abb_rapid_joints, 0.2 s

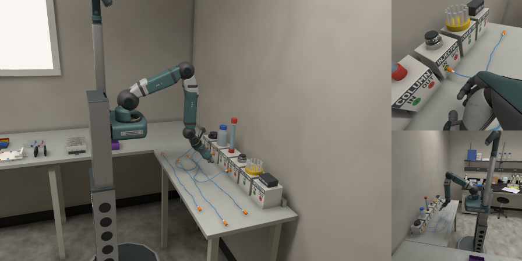R joints 6 57 124 -34 88, 537 -17 105, 48 55 -68, 27 -83 -48, 15, tips 17 26 107, 17 68 108, 7 43 74. Torso joints 859. Camera -190 -1581 897, 35 87 -34, 93 -36 4
MoveAbsJ [6.1,56.5,124.2,-34.2,87.6], vmax, fine, tool0;
g_MoveTo 14.8;
Set_thumb [16.8,26.1,106.7];
Set_index [17.1,68.3,107.5];
Set_middle [6.6,43.4,74.1];
Set_torso [859.3];

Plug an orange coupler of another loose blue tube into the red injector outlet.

MoveAbsJ [0.8,56.3,129.3,-40.9,83.5], vmax, fine, tool0;
g_MoveTo 15.1;
Set_thumb [16.6,26.0,106.2];
Set_index [17.0,68.2,107.6];
Set_middle [6.6,43.5,73.8];
